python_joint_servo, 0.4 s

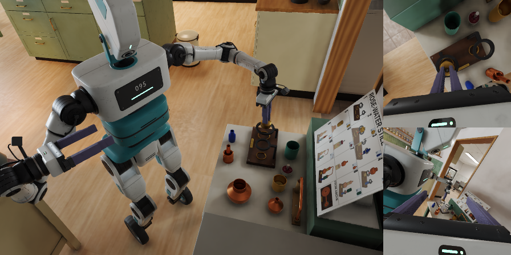R joints 5 49 42 122 -34 90 -53, 274 -237 482, 5 100 -7, 95 -3 32, 128. L joints 15 70 -11 104 -110 95 27, 411 466 133, 9 1 -100, 18 -98 0, 15. Torso joints 388. Base. Camera 904 -404 1050, -55 46 -70, 69 72 -8
right.servo_j([0.081, 0.851, 0.731, 2.123, -0.597, 1.577, -0.925])
right.gripper.move(0.128)
left.servo_j([0.264, 1.213, -0.192, 1.807, -1.927, 1.653, 0.470])
left.gripper.move(0.015)
torso.move(0.388)
base.move(0.000, 0.000, 0.000)

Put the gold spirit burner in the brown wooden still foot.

left.servo_j([0.237, 1.208, -0.198, 1.803, -1.942, 1.621, 0.467])
left.gripper.move(0.000)
